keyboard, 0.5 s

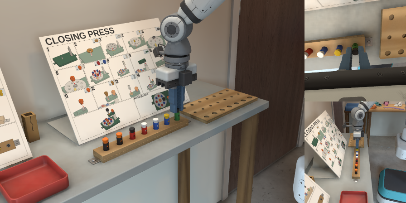R 56 373 865, -1 100 0, 78 0 63, 14. Camera 424, -1 38 93, 100 3 0

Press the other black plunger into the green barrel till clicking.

> f5 z10
